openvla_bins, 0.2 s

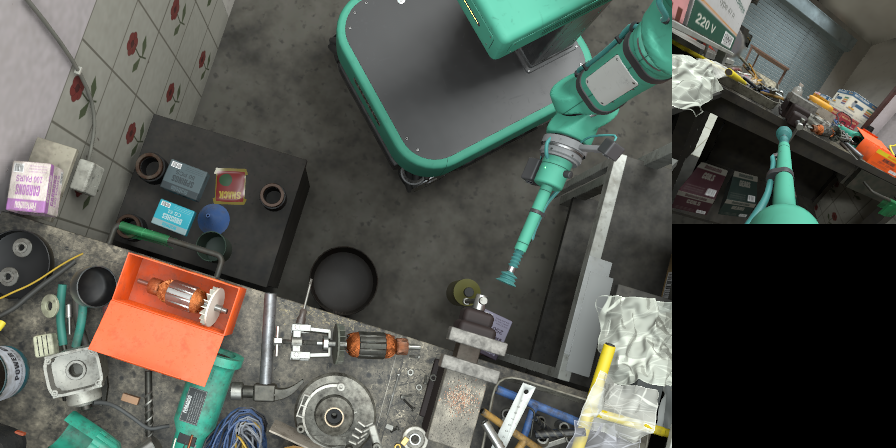R 259 90 994, -40 91 -3, -72 -34 -60, 40. Camera 1007, 0 -13 -99

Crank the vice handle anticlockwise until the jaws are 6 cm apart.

139 134 139 122 110 124 255
